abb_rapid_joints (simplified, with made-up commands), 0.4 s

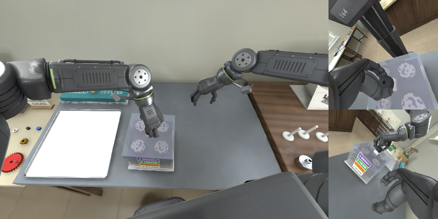R joints 104 72 -119 108 122 -50 -59, 444 -259 212, 0 0 -100, 19 98 0, 54, tips 12 6 105, 20 72 106, 5 72 106, -9 34 56, -18 32 50. L joints 95 12 -109 93 125 -72 -96, 385 -29 195, 13 3 -99, 96 26 13, 31, tips 14 -18 104, 20 -60 106, 5 -61 105, -9 -36 47, -18 -35 42. Torso joints 835. Base. Camera 126 -20 656, 58 -14 -80, -24 -97 0
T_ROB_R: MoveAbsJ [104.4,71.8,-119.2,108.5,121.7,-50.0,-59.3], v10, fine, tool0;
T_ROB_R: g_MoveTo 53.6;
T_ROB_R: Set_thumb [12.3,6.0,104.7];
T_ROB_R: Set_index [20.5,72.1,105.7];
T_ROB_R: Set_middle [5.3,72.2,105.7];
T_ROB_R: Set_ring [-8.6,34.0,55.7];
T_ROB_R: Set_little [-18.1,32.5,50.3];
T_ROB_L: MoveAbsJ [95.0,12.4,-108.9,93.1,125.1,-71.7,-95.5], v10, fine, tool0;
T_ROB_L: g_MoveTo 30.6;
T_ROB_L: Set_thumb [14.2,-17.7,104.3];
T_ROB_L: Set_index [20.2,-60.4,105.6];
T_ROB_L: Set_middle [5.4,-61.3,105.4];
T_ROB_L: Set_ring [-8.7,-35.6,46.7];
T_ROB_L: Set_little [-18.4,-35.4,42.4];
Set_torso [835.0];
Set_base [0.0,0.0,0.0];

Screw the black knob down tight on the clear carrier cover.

T_ROB_R: MoveAbsJ [104.6,71.9,-119.1,108.5,121.7,-50.3,-59.2], v10, fine, tool0;
T_ROB_R: g_MoveTo 53.8;
T_ROB_R: Set_thumb [12.4,5.8,104.6];
T_ROB_R: Set_index [20.5,72.3,105.7];
T_ROB_R: Set_middle [5.2,72.4,105.7];
T_ROB_R: Set_little [-17.9,32.4,50.4];
T_ROB_L: MoveAbsJ [96.7,13.6,-110.4,95.2,125.8,-66.6,-87.8], v30, fine, tool0;
T_ROB_L: g_MoveTo 17.9;
T_ROB_L: Set_thumb [14.2,-17.6,104.3];
T_ROB_L: Set_index [20.3,-60.5,105.6];
T_ROB_L: Set_middle [5.5,-61.4,105.4];
T_ROB_L: Set_ring [-8.9,-35.8,46.5];
T_ROB_L: Set_little [-18.0,-35.4,42.3];
Set_torso [833.1];
Set_base [0.0,-0.1,0.0];
